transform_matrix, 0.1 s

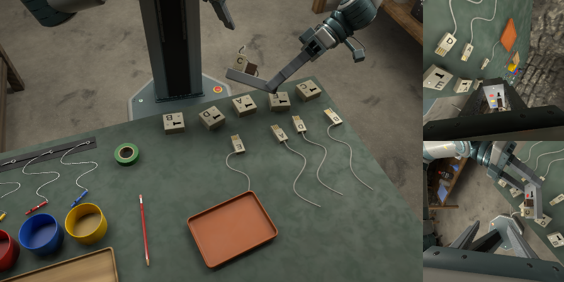R 471 130 280, -36 34 -87, 62 -61 -50, 80. L 609 189 146, 27 -81 -52, 63 -26 73, 54. Camera 1198 -74 770, -58 11 -81, 19 98 -1
right matrix: 0.699 0.617 -0.363 0.471 0.715 -0.608 0.345 0.130 -0.008 -0.500 -0.866 0.280; gripper: 0.080
left matrix: 0.729 0.631 0.266 0.609 0.524 -0.263 -0.810 0.189 -0.441 0.730 -0.522 0.146; gripper: 0.054

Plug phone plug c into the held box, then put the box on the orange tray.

right matrix: 0.699 0.617 -0.362 0.470 0.715 -0.608 0.345 0.130 -0.007 -0.500 -0.866 0.280
left matrix: 0.565 0.765 0.308 0.657 0.640 -0.171 -0.749 0.169 -0.521 0.621 -0.586 0.139; gripper: 0.044
